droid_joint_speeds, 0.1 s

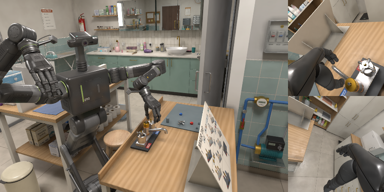R joints 139 65 -83 100 -82 106 -144, 368 -342 465, 0 0 -100, 100 0 0, 96, tips 15 -12 123, 21 106 124, 4 106 125, -13 107 122, -28 104 102. L joints 103 52 -101 128 55 -71 78, 440 147 155, 7 -3 -100, -99 12 -7, 52, tips 15 -13 124, 23 -80 125, 6 -81 126, -10 -41 64, -21 -39 58. Torso joints 327. Base. Camera 1116 -592 703, -65 66 -37, 72 69 -4

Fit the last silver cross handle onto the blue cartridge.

[0.00, -0.01, 0.00, 0.00, 0.00, 0.00, 0.00, 0.00, 0.000, 0.000, 0.000, 0.000, 0.000, 0.000, 0.000, 0.000, 0.000, 0.000, 0.000, 0.000, 0.000, 0.000, 0.000, -0.08, 0.52, -0.08, -0.02, -0.13, 0.00, -0.10, 0.46, 0.000, 0.000, 0.000, 0.000, 0.000, 0.000, 0.000, 0.000, 0.000, 0.000, 0.000, 0.000, 0.000, 0.000, 0.000, -0.001, 0.000, 0.000, 0.00]
